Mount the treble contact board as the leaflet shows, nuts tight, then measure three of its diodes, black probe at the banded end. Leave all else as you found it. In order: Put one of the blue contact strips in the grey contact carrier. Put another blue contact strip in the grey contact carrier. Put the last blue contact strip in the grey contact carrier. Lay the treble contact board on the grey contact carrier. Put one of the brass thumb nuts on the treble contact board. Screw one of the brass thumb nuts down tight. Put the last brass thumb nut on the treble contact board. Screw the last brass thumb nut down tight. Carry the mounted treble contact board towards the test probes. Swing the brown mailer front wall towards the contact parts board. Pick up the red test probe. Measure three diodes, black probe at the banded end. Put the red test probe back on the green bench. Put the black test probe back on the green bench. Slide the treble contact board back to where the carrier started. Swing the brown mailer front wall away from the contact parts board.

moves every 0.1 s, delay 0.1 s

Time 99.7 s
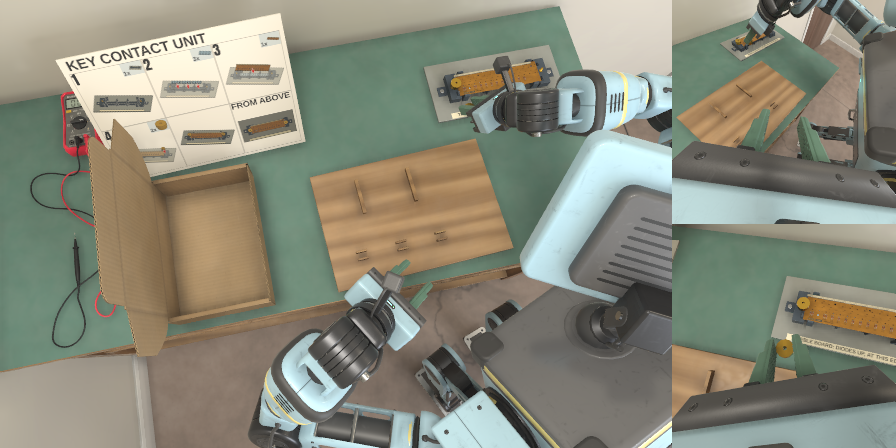C576 R579734380472582549582495556023e671701363 L538693280557561555569500428040e480725220

R557500537505523501500
R557502538505523502500
R553503537506522503500
R550505536507521504500e526504492
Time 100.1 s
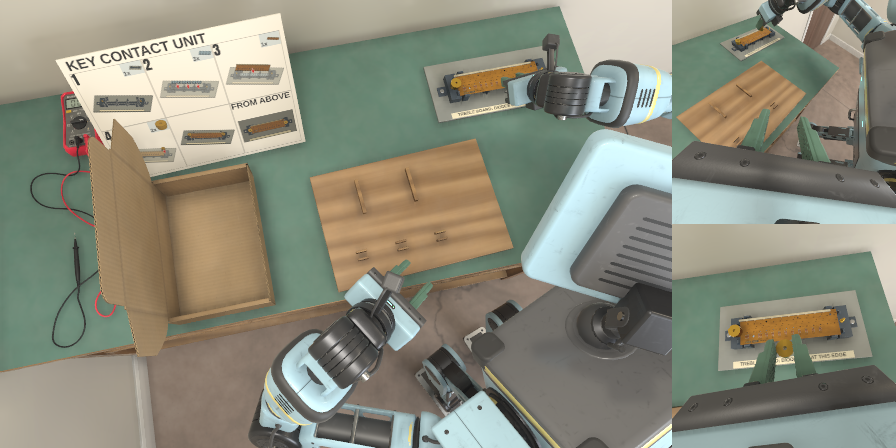C576 R607735399491578562598495521023e690704360 L538693280557561554569500428040e480725219

R544509531506518504500e523504492
R536512525505515503500e517507494
R524516517504510502500e510507496
R513517509503505501500
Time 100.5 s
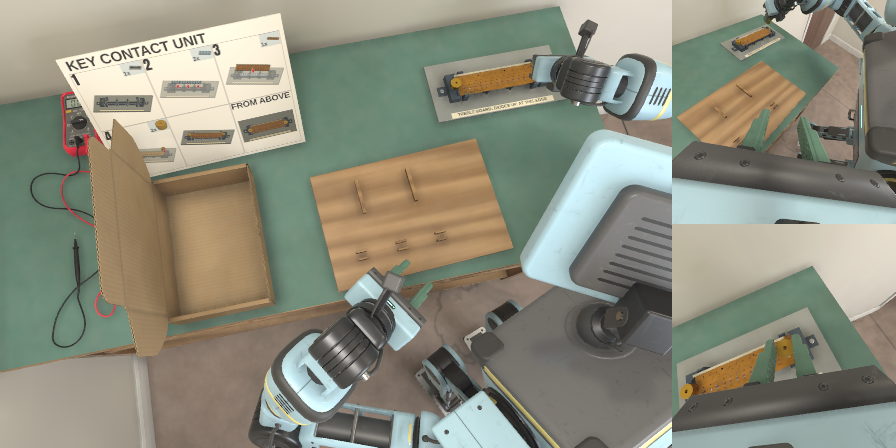C576 R623738411503573569600499497023e697705358 L538693280557561555569500428040e480725220

R505510504502502501500
hold
hold
hold
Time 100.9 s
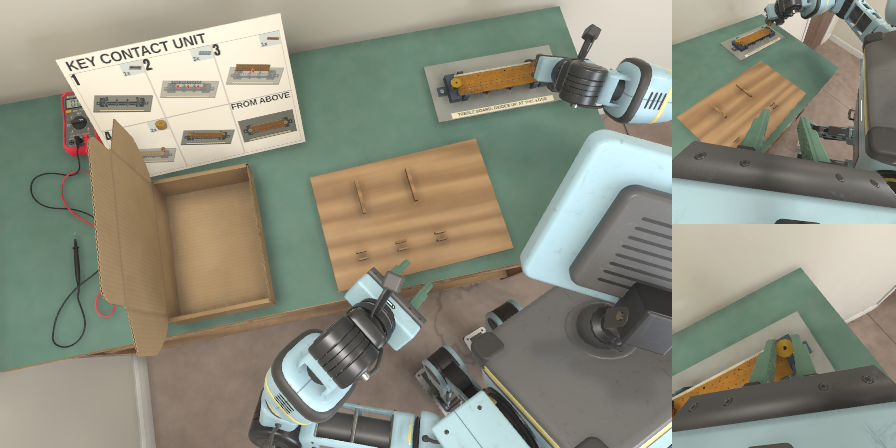C576 R627743413505571571600501492023e699707357 L538693280557561554569500428040e480725220

R500504498499500499500
R500508497
R500508498
R500506500
R500505500
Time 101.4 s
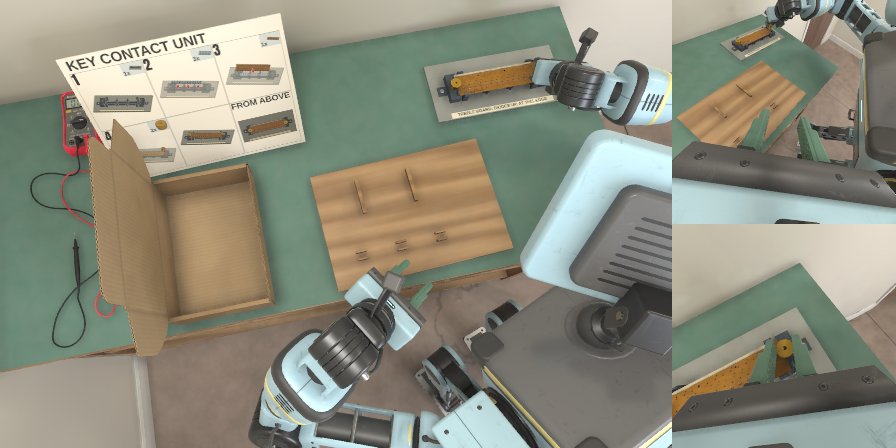C576 R627746413506571570600500492023e699708357 L538693280557561554569500428040e480725220

R500505500
R500503500
hold
hold
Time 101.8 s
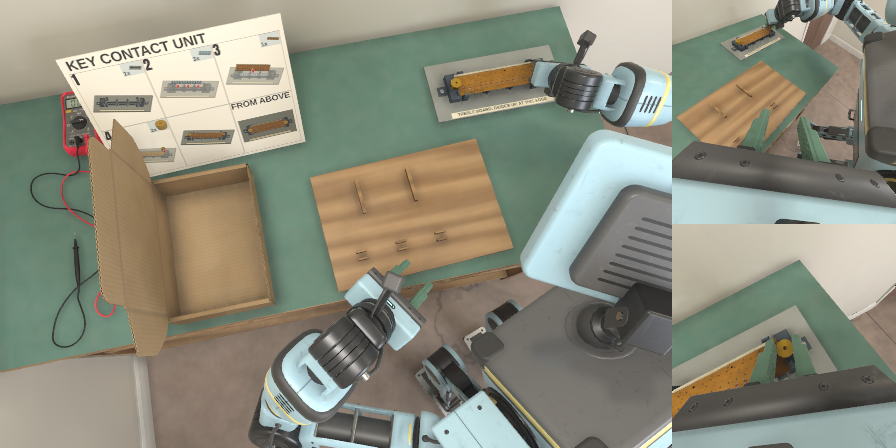C576 R627747413506571570600500492022e699709357 L538693280557561554569500428040e480725220

R499501500500500500511
hold
hold
hold
